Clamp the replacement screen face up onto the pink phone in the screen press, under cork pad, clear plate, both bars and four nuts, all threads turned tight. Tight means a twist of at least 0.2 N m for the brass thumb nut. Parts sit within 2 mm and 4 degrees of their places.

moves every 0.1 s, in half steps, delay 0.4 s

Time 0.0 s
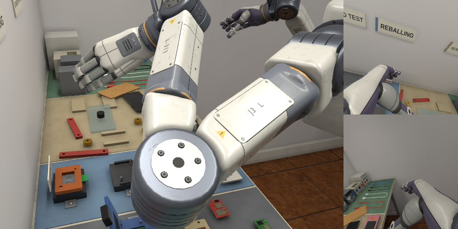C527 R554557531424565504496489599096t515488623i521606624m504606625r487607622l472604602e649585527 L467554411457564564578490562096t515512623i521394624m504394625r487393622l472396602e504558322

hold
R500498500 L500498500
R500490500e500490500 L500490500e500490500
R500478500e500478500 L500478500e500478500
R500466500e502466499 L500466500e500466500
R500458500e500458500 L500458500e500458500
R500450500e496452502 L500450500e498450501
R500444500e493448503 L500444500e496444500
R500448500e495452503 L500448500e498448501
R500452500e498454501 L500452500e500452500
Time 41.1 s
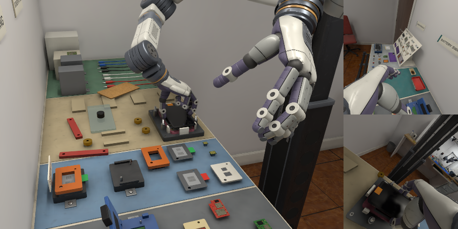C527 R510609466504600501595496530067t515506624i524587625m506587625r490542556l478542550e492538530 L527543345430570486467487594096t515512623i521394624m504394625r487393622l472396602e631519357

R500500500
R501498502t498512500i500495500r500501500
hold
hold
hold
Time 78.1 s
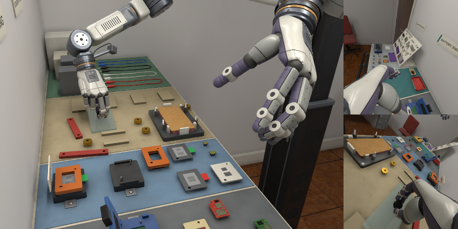C527 R449612470498600504553505416017t515529624i524562625m507561625r491540559l479540554e490535537 L527543345430570486467487594096t515512623i521394624m504394625r487393622l472396602e631519357

R503450501e489480528
R509446500t501511497i499494498m499494498r500501499
R526452499r500502499
R549464496499500498500
R575478495
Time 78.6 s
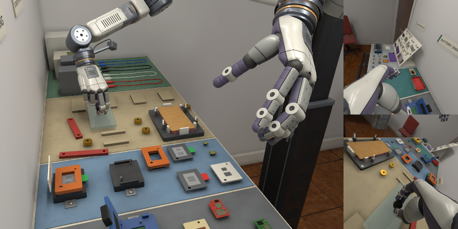C527 R449608470497600504553505416017t515529624i524562626m507561625r490541557l478541552e489534540 L527543345430570486467487594096t515512623i521394624m504394625r487393622l472396602e631519357

R594488492497500499500
R607496493496500497500
R614500492496500497500
R616500491e526510541
R615500489497498499500e524510535
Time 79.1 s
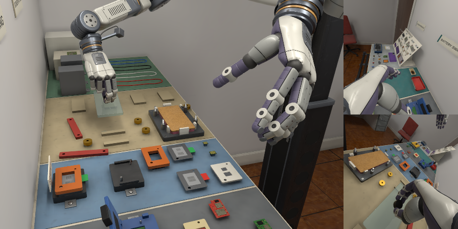C527 R457598469498600504553505416017t515530624i524562625m506561625r490543556l478542551e490531549 L527543345430570486467487594096t515512623i521394624m504394625r487393622l472396602e632519357

R614500492497498499500e524512531
R609502492496498497500e527516523
R598506492496500497500
R581512492
R556520495
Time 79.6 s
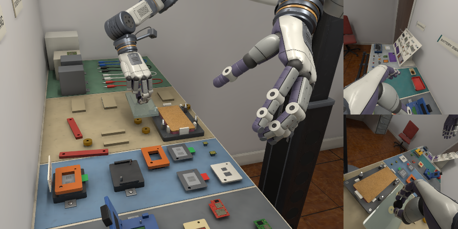C527 R485597467498600502554503416017t515530624i524562625m506561625r490543556l478542551e496535560 L527543345430570486467487594096t515512623i521394624m504394625r487393622l472396602e631518357

R531522496
R513520498
R504516500
hold
hold
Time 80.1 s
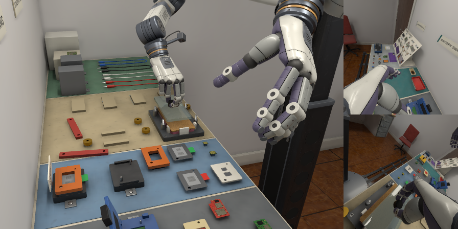C527 R507600466499600500554500416017t515530624i524562625m506561625r490543556l478542551e502539564 L527543345430570486467487594096t515512623i521394624m504394625r487393622l472396602e631518357

hold
R498500501498500501500
R498504501498498501500
R498508501497496499500
R500510500
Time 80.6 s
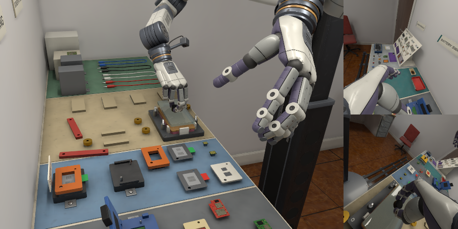C527 R508603465500600500554500416017t515530624i524562625m506561625r490543556l478542551e503540563 L527543345430570486467487594096t515512623i521394624m504394625r487393622l472396602e631518357

R500510500
R500510500
R500510500
R500510500
R500510500
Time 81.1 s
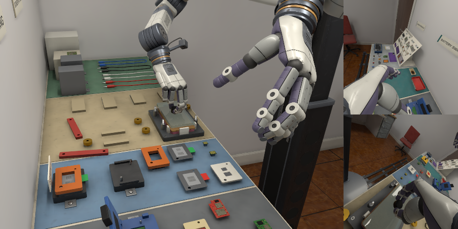C527 R508604466500600498556499417017t515530624i524562625m506561625r490543556l478542551e503540563 L527543345430570486467487594096t515512623i521394624m504394625r487393622l472396602e631518357

hold
R500500500
hold
hold
R500500500
